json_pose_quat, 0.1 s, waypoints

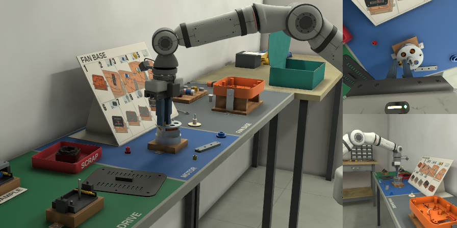R 553 477 89, 0 0 -100, 0 -100 0, 16. Camera -414 1533 498, 64 -72 -26, -74 -67 2
{"arm": {"position": [0.553, 0.477, 0.089], "rotation": [0.002, 1.000, 0.000, -0.002], "gripper": 0.016}}

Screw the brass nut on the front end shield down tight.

{"arm": {"position": [0.554, 0.476, 0.090], "rotation": [0.002, 1.000, -0.002, -0.002], "gripper": 0.000}}
